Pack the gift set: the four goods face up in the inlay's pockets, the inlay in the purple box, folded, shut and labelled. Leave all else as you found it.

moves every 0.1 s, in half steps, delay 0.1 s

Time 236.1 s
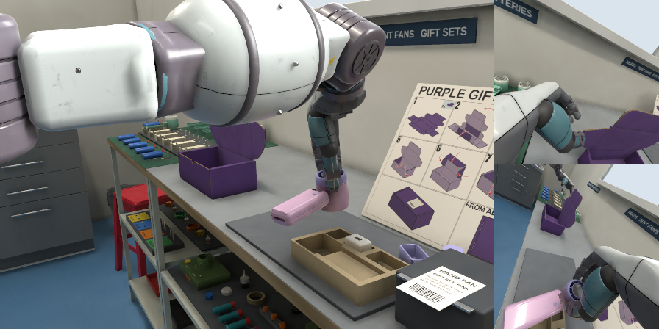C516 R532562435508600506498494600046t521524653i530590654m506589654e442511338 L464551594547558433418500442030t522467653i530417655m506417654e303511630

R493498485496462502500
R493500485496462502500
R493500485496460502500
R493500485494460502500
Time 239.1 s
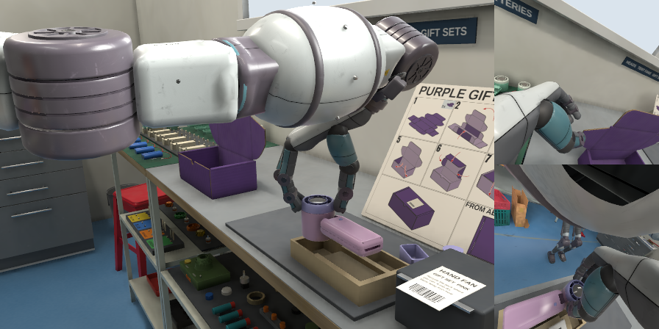C516 R525569421501600499405501532046t521524653i530590654m506589654e458515362 L464551594547558433418500442030t522467653i530417655m506417654e303511629

R501516508
R500516502
R498518498
R498518498
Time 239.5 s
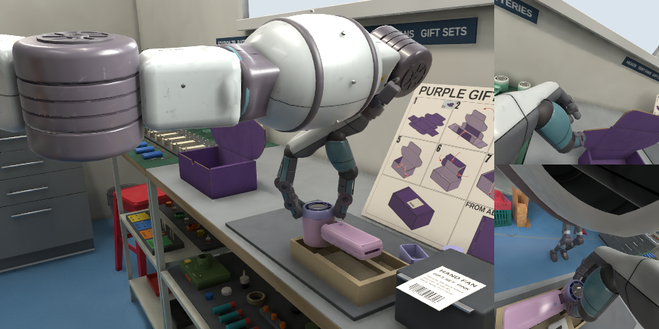C516 R525572422501600495405503532046t521524653i530590654m506589654e458515363 L464551594547558433418500442030t522467653i530417655m506417654e303511630

R500518498502500502500
R502520498
R502522498504500502500
R502520498504500502500
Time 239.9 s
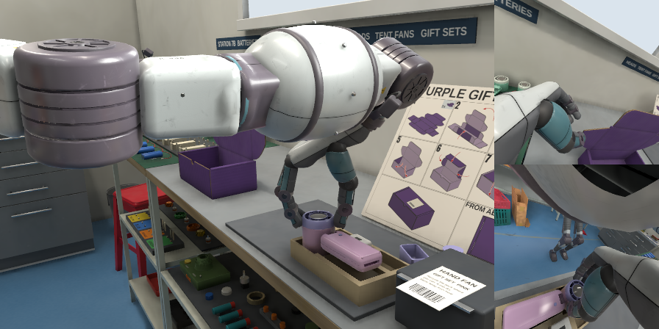C516 R525576422500600497405502532046t521524653i530590654m506589654e458517363 L464551594547558433418500442030t522467653i530417655m506417654e303511629

R502512498
hold
hold
hold
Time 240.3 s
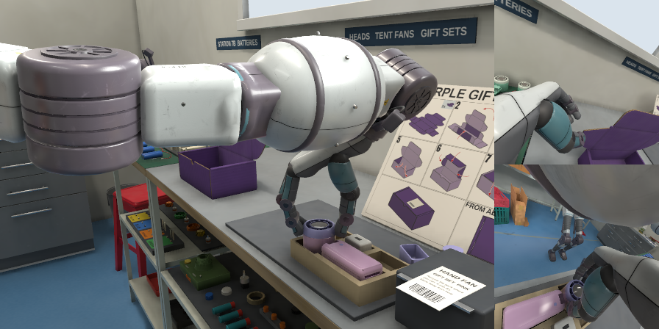C516 R525579422499600499405500532046t521524653i530590654m506589654e458519363 L464551594547558433418500442030t522467653i530417655m506417654e303511629

hold
R500500498t501518497i500487498m500495499
Rt500506499i500496499m500498499
Rt500499500i500501500m500501500
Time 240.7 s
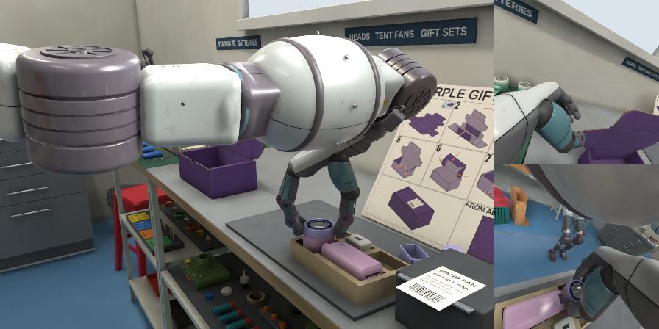C516 R525579422500600499405500532047t521523653i530590655m506590654e458519363 L464551594547558433418500442030t522467653i530417655m506417654e303511630

hold
Ri500501500m500501500
Rt500499500i500501500m500501500
Rt500498500i500503500m500503500
Rt500494500i500507500m500508500
Rt500492500i500510500m500510500
Rt500494500
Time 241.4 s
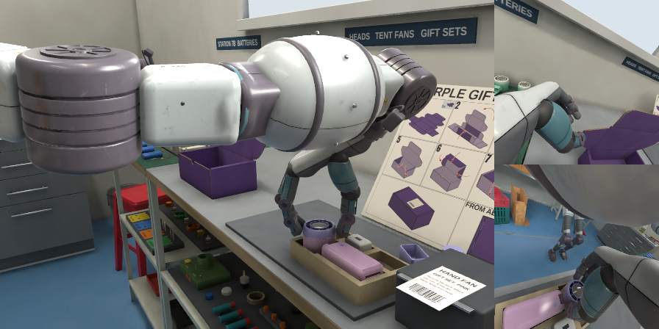C516 R525579422500600498405500532058t521518653i530596655m505596654e458519363 L464551594547558433418500442030t522467653i530417655m506417654e303511630

Ri500504500
hold
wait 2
R500478502
R500456502
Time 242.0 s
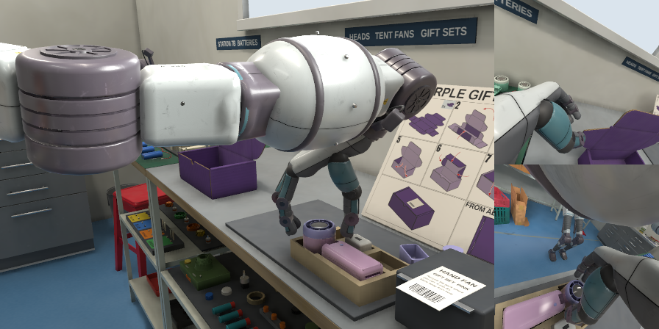C516 R525579422500600498405500532068t521513653i530602655m505602654e458519363 L464551594547558433418500442030t522467653i530417655m506417654e303511630

R500442500
R498448498e502478496
R500466498
R500486500
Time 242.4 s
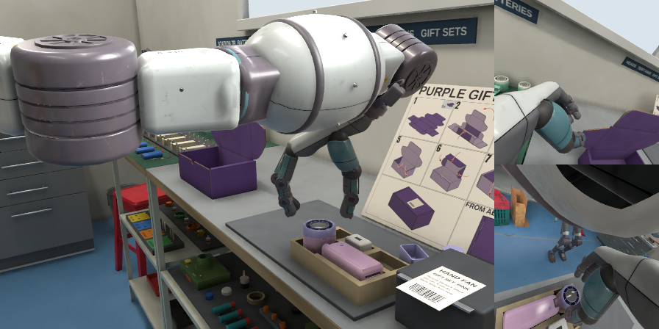C516 R525570422500600499405500532068t521513653i530602655m505602654e458515363 L464551594547558433418500442030t522467653i530417655m506417654e303511630

hold
hold
hold
Ri499501500
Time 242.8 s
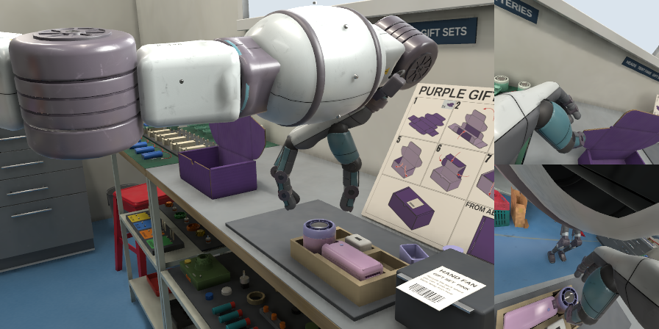C516 R525568422500600498405500532068t521513653i530602655m505602654e458514362 L464551594547558433418500442030t522467653i530417655m506417654e303511630

Rt501494501i498508501m500488497
Rt501484501i495517501m501464476
Rt501480500i493523499m502456453
Rt500480498i493515498m503467449
Rt500487497i496510497m502487463
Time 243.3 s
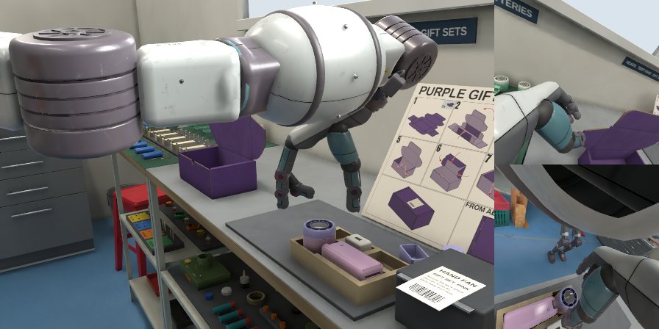C516 R525568422500600498405500532076t522496654i524623655m507561620e458514362 L464551594547558433418500442030t522467653i530417655m506417654e303511630

Rt500493498m501499485
Rm500499493
Rm500500497
R500500500500504500500t500507502i500497501m500499498
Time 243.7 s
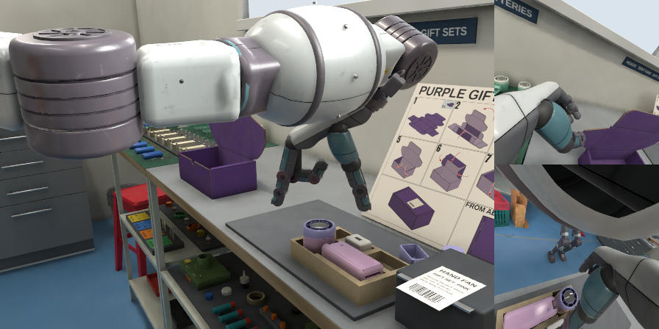C516 R525568422500600498405500532084t522487652i522626654m508555595e458514362 L464551594547558433418500442030t522467653i530417655m506417654e303511630

R502500500500518500500t500511502i500493501
R504500498500532500500t500514501i500490500
R506502498500540500500t500512500i500490500
R506502498502540500500t500509499i500491499
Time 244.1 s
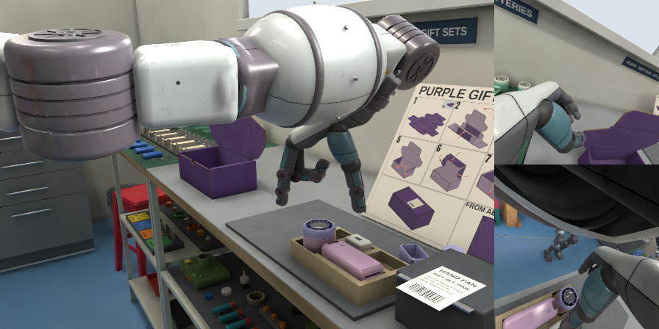C516 R525568422500600498410500543070t522497654i522619655m508554593e457515361 L464551594547558433418500442030t522467653i530417655m506417654e303511630

R506500500502540500500t500504500i500494500m500500499
R506500500502540500500i500499500m500500499e481494467
R504502500502540500500t500502500i500499500m500500499
R506500496502540500500m500500501
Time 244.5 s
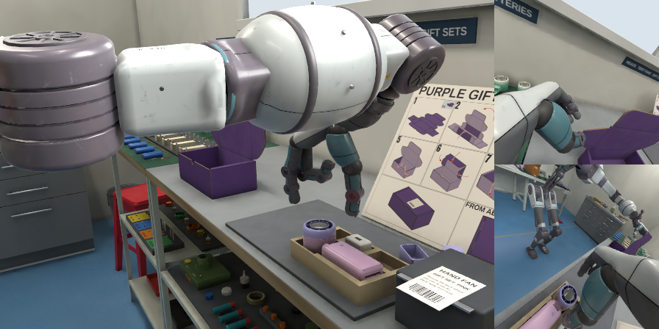C516 R526568422499600498425500566058t522505653i522610655m508554593e454515355 L464551594547558433418500442030t522467653i530417655m506417654e303511629

R504502498500540500500m500500501
R506500498500540498500
R504502500502540498500
R504502498502540498500
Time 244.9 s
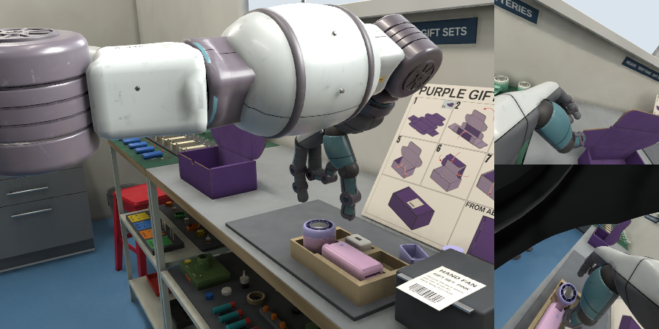C516 R528569421499600498449501586055t522507653i522610654m508554593e448514347 L464551594547558433418500442030t522467653i530417655m506417654e303511629

R506502498502540500500
R506500498502540500500
R506502498502540500500
R504500500502540498500e475482464
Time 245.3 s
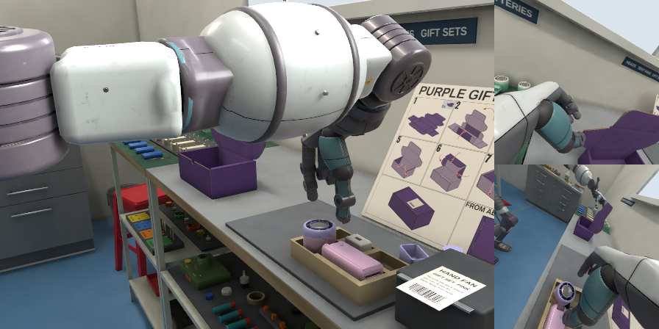C516 R529569421499600499472500596055t522507653i522610654m508554593e445514342 L464551594547558433418500442030t522467653i530417655m506417654e303511629

R504500500500540498500
R504500498500540498500
R506502498502540500500
R506502498502540500500
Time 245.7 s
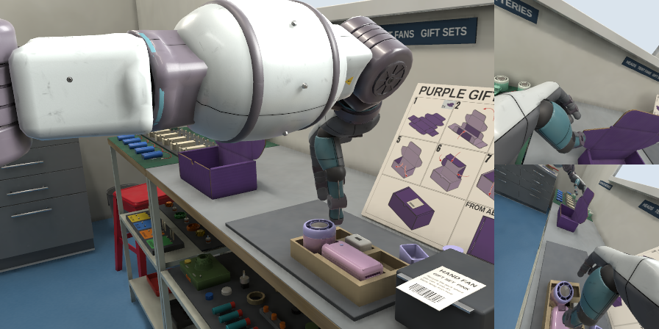C516 R530569421499600499503501600055t522507653i522610654m508554593e439511335 L464551594547558433418500442030t522467653i530417655m506417654e303511630

R506502498502540500500
R504500500500540498500
R504500500500540498500
R504500500500540498500
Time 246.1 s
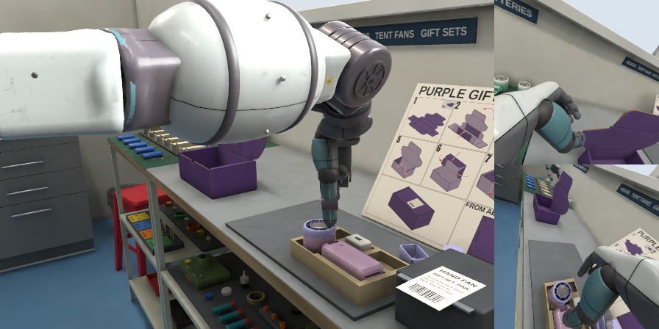C516 R531569420499600500531501595055t522507653i522610654m508554593e434509330 L464551594547558433418500442030t522467653i530417655m506417654e303511630

R506502498502540498500
R506502498502540498500
R504502500500540500500
R504500500500540500500
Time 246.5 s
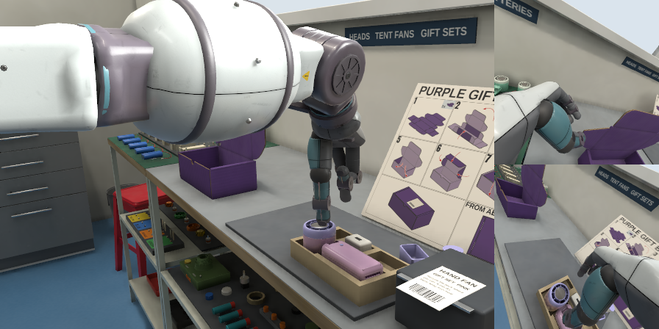C516 R532569420499600500553500585055t522507653i522610654m508554593e431508327 L464551594547558433418500442030t522467653i530417655m506417654e303511630

R504500500500540500500
R506502500500540498500
R506502500500540498500
R506502500500540498500
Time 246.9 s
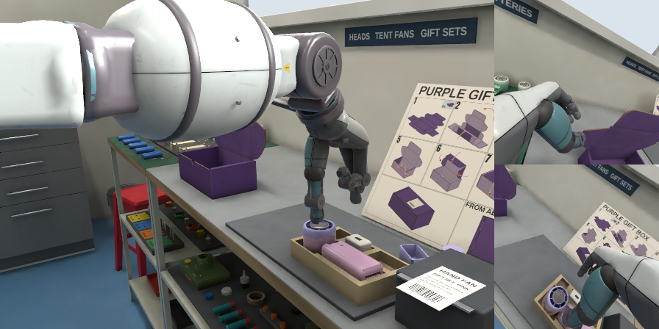C516 R533570420499600500577500564055t522507653i522610654m508554593e430507326 L464551594547558433418500442030t522467653i530417655m506417654e303511630

R506500498500540500500
R504500500500540500500
R506500500500540500500e506496505
R504502500498540500500
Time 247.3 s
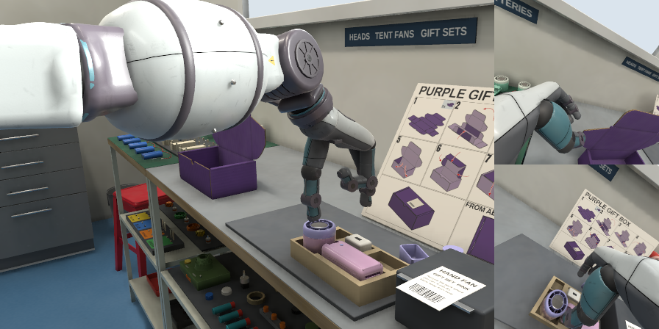C516 R534570420499600501590500544055t522507653i522610654m508554593e430507326 L464551594547558433418500442030t522467653i530417655m506417654e303511630

R506500500498540500500
R504502500498540500500
R506500500500540498500
R506502500500540498500
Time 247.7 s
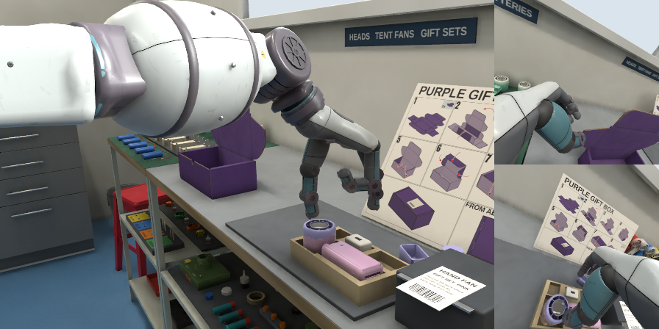C516 R535570420499600501599500514055t522507653i522610654m508554593e433508328 L464551594547558433418500442030t522467653i530417655m506417654e303511629

R506502500498540500500
R504502502498540500500
R506500500498540500500
R506500500498540500500
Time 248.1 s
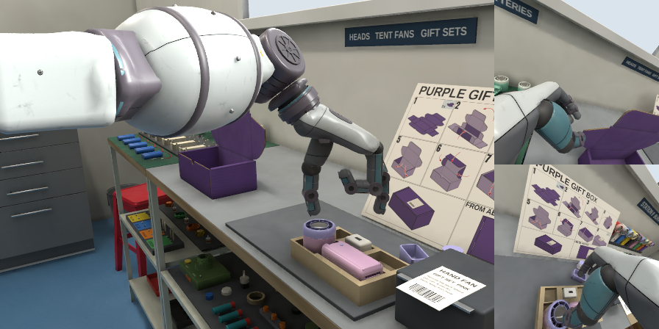C516 R536570419500600501599500489055t522507653i522610654m508554593e436509331 L464551594547558433418500442030t522467653i530417655m506417654e303511629

R506500500498540500500e524506526
R504502500500540500500
R506502500500540500500
R506502500498540500500
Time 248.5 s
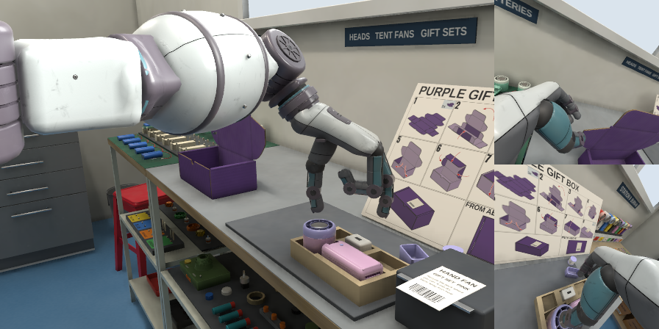C516 R537570419500600501593500462055t522507653i522610654m508554593e440511336 L464551594547558433418500442030t522467653i530417655m506417654e303511629

R506504501498540500500
R506508500498540500500
R506510500498540502500
R504510500498540502500e527508540
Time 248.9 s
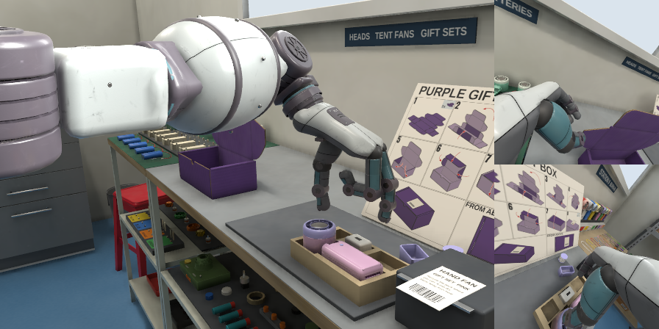C516 R539571419501600501576500435055t522507653i522610654m508554593e447515345 L464551594547558433418500442030t522467653i530417655m506417654e303511630

R506510500498540500500
R506510500498540500500
R504512500500540500500
R504510500500536500500
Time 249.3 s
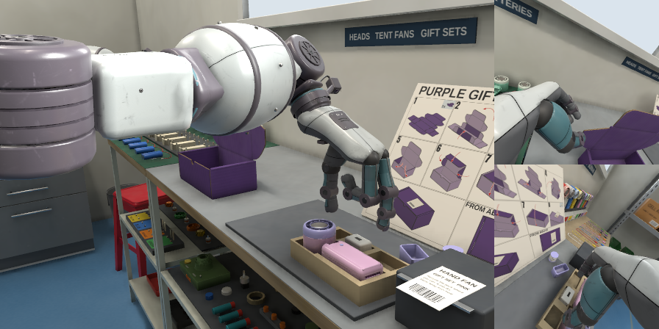C516 R540573419500600500555500416055t522507653i522610654m508554593e452517352 L464551594547558433418500442030t522467653i530417655m506417654e303511629

hold
R502502500498508500500
hold
hold
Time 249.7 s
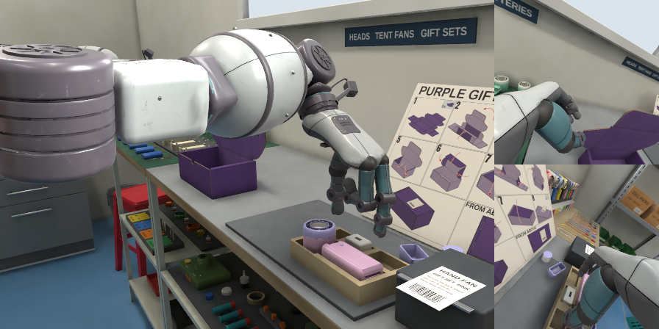C516 R540574418500600500543500410055t522507653i522610654m508554593e453518355 L464551594547558433418500442030t522467653i530417655m506417654e303511629

hold
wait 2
R500520500500498502500
R500540498502496502500
R500550498
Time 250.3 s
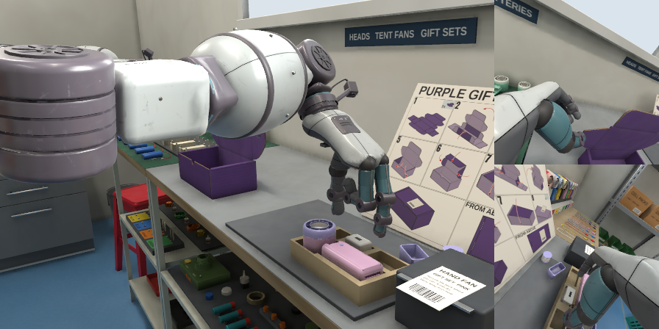C516 R540575419500600500544500410055t522507653i522610654m508554593e453518355 L464551594547558433418500442030t522467653i530417655m506417654e303511629

R500540498500498500500e498506498
R500532502
R502528502
R506522503
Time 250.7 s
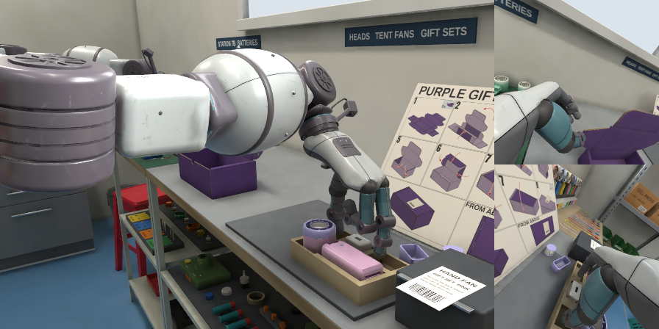C516 R540585418499600500545500411055t522507653i522610654m508554593e453521356 L464551594547558433418500442030t522467653i530417655m506417654e303511629

R510514503
hold
R502502502
hold
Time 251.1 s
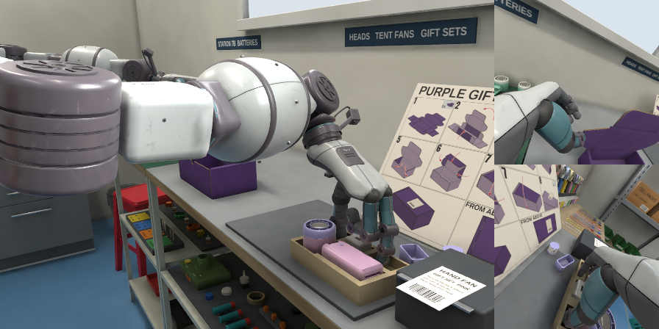C516 R541587419499600500545500411055t522507653i522610654m508554593e453522357 L464551594547558433418500442030t522467653i530417655m506417654e303511630

hold
hold
Rt499504500i499495500
Rt499505500i499494500
Rt500505500i500494500
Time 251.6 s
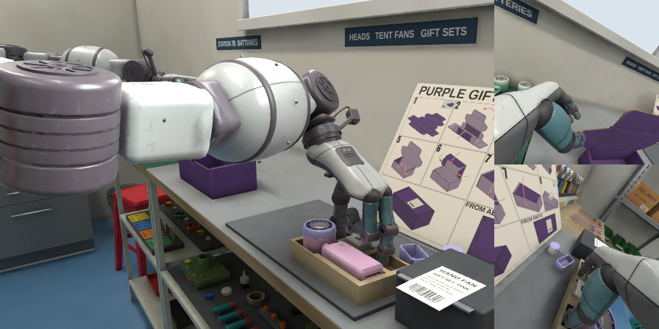C516 R541587419499600500545500411052t521508653i521607654m508554593e453522357 L464551594547558433418500442030t522467653i530417655m506417654e303511629

Rt500505500i500494500
Rt500505500i500495500
Ri500495500
Rt500499500i500501500
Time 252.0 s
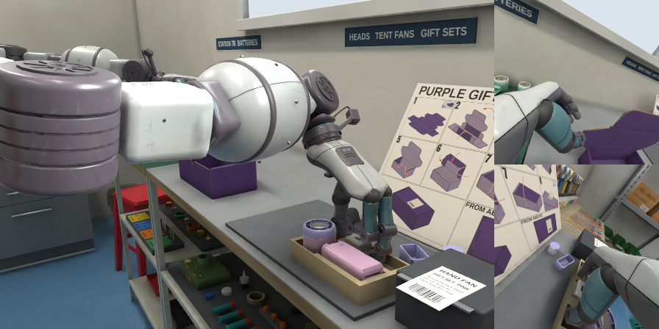C516 R541587419499600500545500411044t521514653i521601654m508554593e453522357 L464551594547558433418500442030t522467653i530417655m506417654e303511629

Rt500508500i501492500m500500498
Rt501517499i502483499m500499496
Rt502524497i503475497
Rm500500496
Rt501525496i503475496m500500496
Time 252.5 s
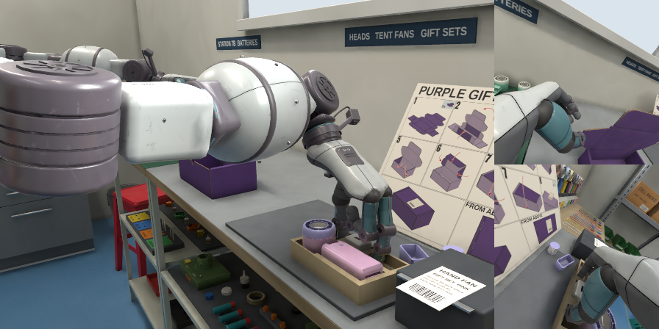C516 R541587419499600500545500411040t522516653i521599655m508554589e453522357 L464551594547558433418500442030t522467653i530417655m506417654e303511629

Rm500500496
Rm500500496
Rm500500496
R500498500
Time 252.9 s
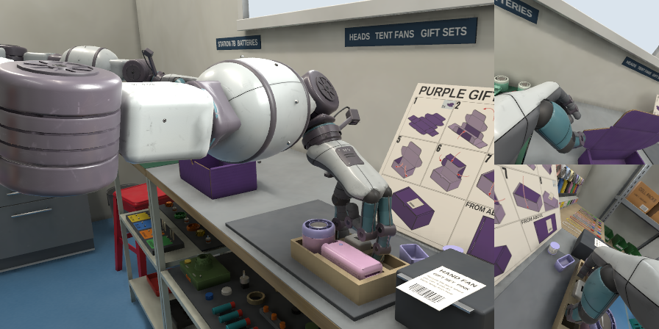C516 R541587419499600500545500411039t521517653i521599655m508554584e453522357 L464551594547558433418500442030t522467653i530417655m506417654e303511630

R500486500m500500496
R500474500
R500466500
R500464500m500501498
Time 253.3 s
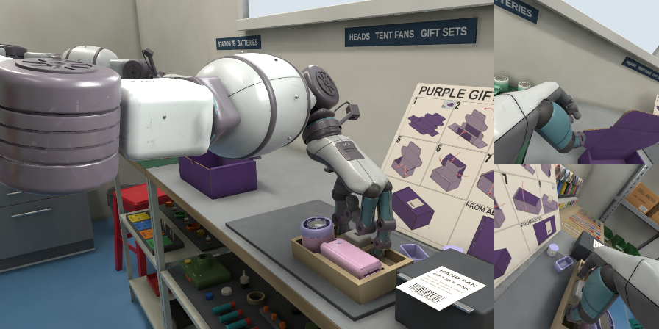C516 R541584419500600500545500411039t521517653i521599655m508554580e453521356 L464551594547558433418500442030t522467653i530417655m506417654e303511629

R500462500
R500464500
R500478500
hold
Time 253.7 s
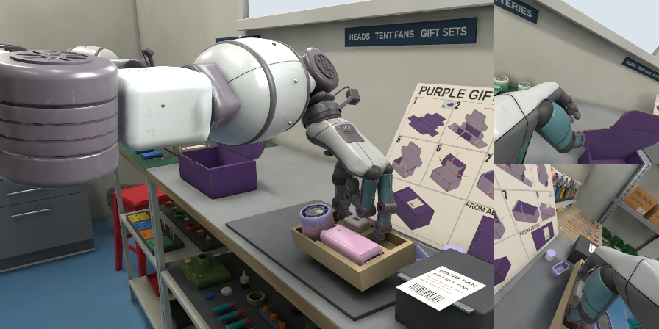C516 R541577419500600500545500411040t521517653i521599655m508555579e453519356 L464551594547558433418500442030t522467653i530417655m506417654e303511629

R500498500
hold
hold
hold
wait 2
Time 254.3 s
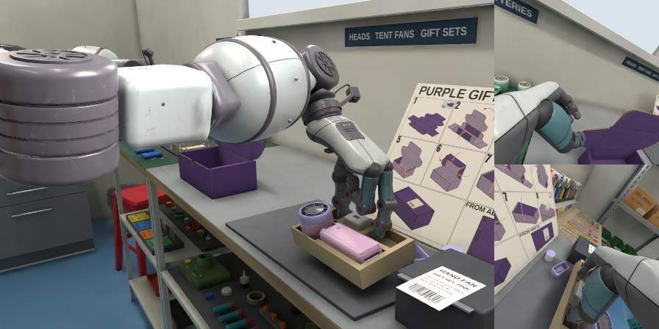C516 R542577419500600500545500411040t521517653i521599655m508555579e453519356 L464551594547558433418500442030t522467653i530417655m506417654e303511630

R498470500500488500500
R496442502500474500500e492470477
R496422502500466500500e487464469
R492430505498464500500e485468469
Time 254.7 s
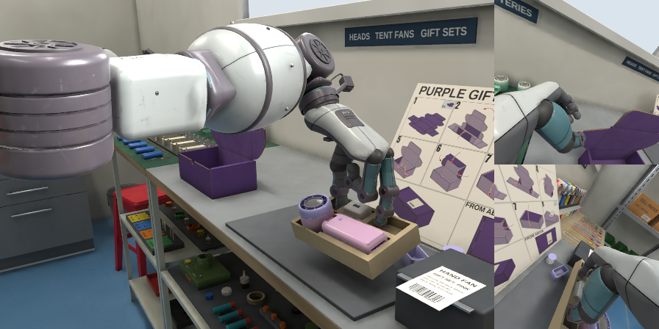C516 R541568419500600500558500418040t521517653i521599655m508555579e452515352 L464551594547558433418500442030t522467653i530417655m506417654e303511630

R487450509500464500500e483476469
R481470518500462502500
R476486522500460502500
R474492524500460500500
